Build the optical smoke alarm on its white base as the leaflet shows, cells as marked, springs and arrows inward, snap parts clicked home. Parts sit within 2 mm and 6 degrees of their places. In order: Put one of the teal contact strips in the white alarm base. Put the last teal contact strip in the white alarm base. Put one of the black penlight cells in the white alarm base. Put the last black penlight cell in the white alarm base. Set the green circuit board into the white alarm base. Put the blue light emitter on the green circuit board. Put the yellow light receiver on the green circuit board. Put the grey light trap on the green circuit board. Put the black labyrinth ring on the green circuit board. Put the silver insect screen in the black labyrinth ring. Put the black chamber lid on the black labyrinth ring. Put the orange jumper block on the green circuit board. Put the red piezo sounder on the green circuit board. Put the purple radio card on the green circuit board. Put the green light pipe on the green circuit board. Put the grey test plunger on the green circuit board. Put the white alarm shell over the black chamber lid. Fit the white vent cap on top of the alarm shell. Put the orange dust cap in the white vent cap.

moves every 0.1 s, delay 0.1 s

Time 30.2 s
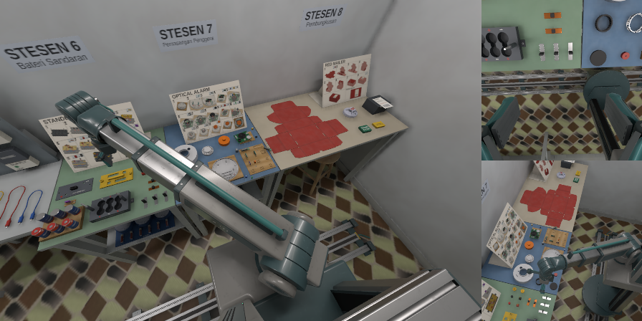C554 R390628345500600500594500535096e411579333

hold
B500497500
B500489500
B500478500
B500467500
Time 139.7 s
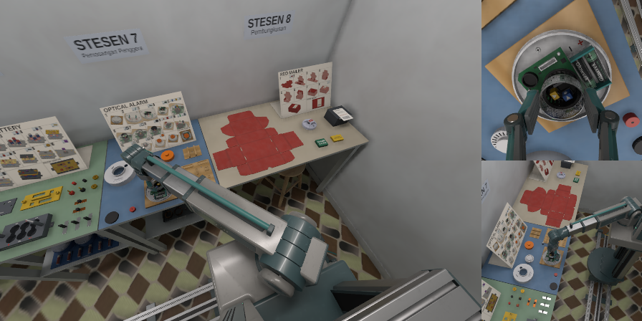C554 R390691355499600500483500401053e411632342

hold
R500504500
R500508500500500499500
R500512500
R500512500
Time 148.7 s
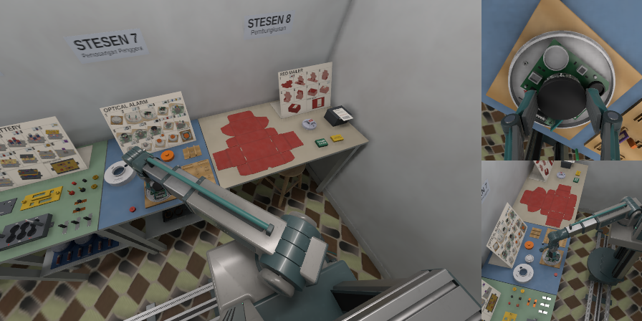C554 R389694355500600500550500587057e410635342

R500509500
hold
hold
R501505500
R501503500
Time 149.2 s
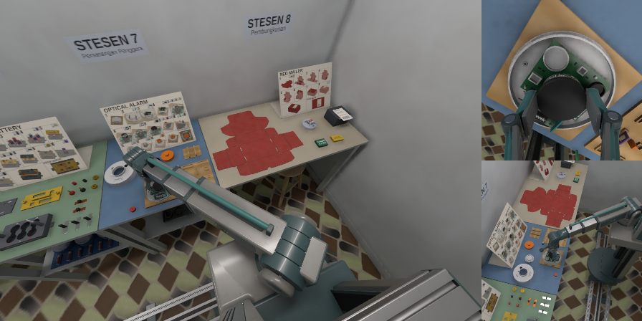C554 R389694355499600500549500587057e410635342

R501500500
R501498500
R501497500
hold
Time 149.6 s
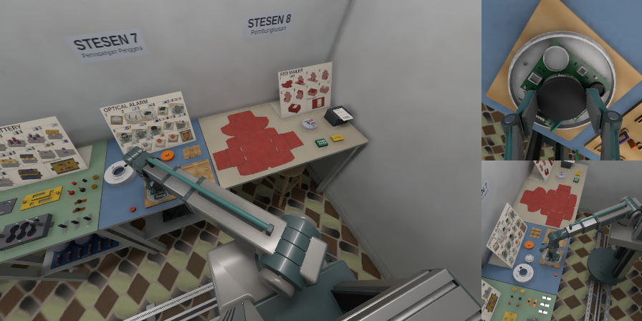C554 R390694355500600500550500587057e411635342

hold
R501497500500500500510
R501497500500500500506
hold
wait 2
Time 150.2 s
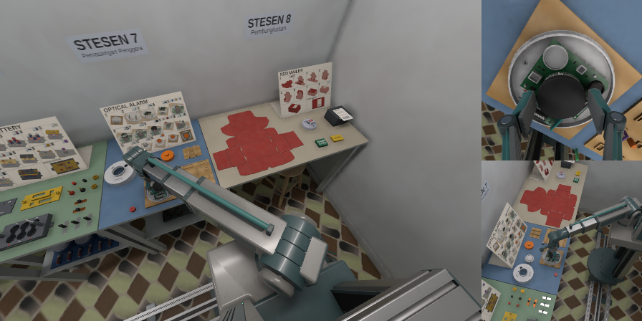C554 R390693355499600500550500587063e411634342

hold
R501494500500501499500
R505482501500503499500
R519476506500510500500
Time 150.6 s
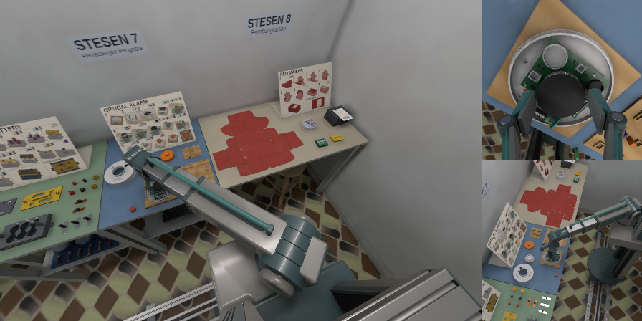C554 R390692355500600500551500586063e411633342

R541480513500520500500
R560489519500529500460
R571497522500534500460
R573501522500536500460
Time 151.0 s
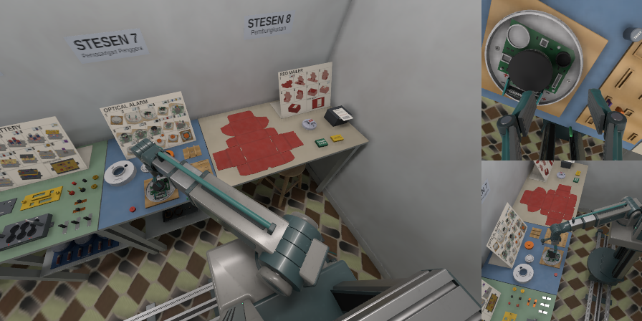C554 R407686360500600500573500569055e427628345

R572503522500536500461
R561507519500530500500
R544514514500522499500
R525516508501513499500
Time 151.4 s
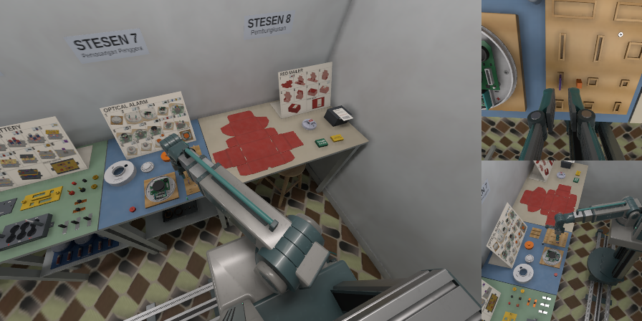C554 R427688366499600500592501540016e443629349

R511512504
hold
R501502500500500500500
hold
